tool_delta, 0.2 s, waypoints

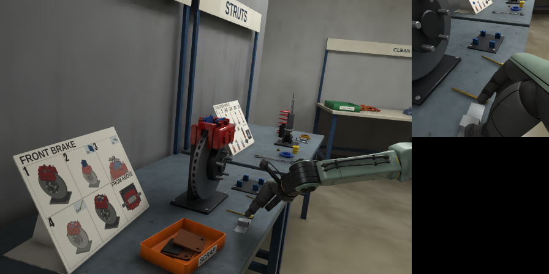R 188 455 1028, -54 82 19, 34 0 94, 23, tips 19 27 149, 20 85 150, 8 52 89, -13 48 79. Base. Camera 1241, 2 22 97, 100 -9 0

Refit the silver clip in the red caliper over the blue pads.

R500500504500500500499t500500500i500500500m500500500r500500500 B500500500
